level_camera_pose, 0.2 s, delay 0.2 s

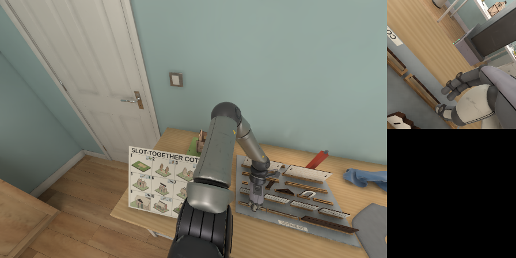R 270 633 229, 0 100 0, -26 0 -97, 15, tips 13 25 104, 20 53 105, 5 53 105, -8 34 55. Base. Head -75 40. Camera 676, 0 64 76, 100 0 0
R568658307500600500474500403015t500500500i500500500m500500500r500500500 B500500500 E500500

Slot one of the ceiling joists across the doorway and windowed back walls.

R568662307500600500474500403002t500507500i500492500m500493500 E501500
